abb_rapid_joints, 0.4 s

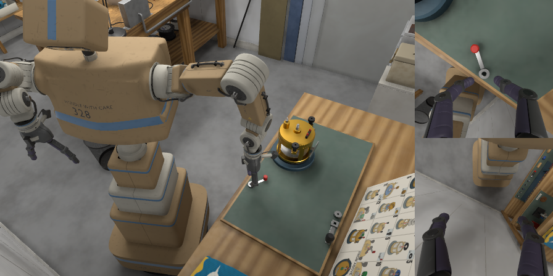R joints 134 13 -95 122 -70 38 114, 265 -101 286, 0 0 -100, 0 100 0, 126, tips 0 -74 146, 0 74 147. L joints -43 139 -57 132 19 -7 -50, 121 515 59, 0 0 -100, 96 28 0, 36, tips 0 27 146, 0 -26 147. Torso joints 486. Base. Camera 773 534 999, -66 -17 -74, -16 98 -8
T_ROB_R: MoveAbsJ [134.3,12.6,-95.0,121.6,-69.5,37.5,114.1], vmax, fine, tool0;
T_ROB_R: g_MoveTo 126.1;
T_ROB_R: Set_thumb [0.0,-74.4,146.1];
T_ROB_R: Set_index [0.0,73.6,146.7];
T_ROB_L: MoveAbsJ [-42.6,138.9,-56.7,131.9,18.8,-6.5,-49.9], vmax, fine, tool0;
T_ROB_L: g_MoveTo 36.2;
T_ROB_L: Set_thumb [0.0,26.7,146.0];
T_ROB_L: Set_index [0.0,-26.1,146.9];
Set_torso [486.3];
Set_base [0.0,0.0,0.0];

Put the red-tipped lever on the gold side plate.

T_ROB_R: MoveAbsJ [134.3,12.6,-95.1,121.6,-69.5,37.6,114.0], vmax, fine, tool0;
T_ROB_L: MoveAbsJ [-40.8,137.3,-55.5,131.7,15.7,-7.0,-50.1], vmax, fine, tool0;
T_ROB_L: g_MoveTo 36.1;
T_ROB_L: Set_thumb [0.0,27.2,146.7];
T_ROB_L: Set_index [0.0,-26.0,146.8];
Set_base [-0.1,-0.1,0.0];
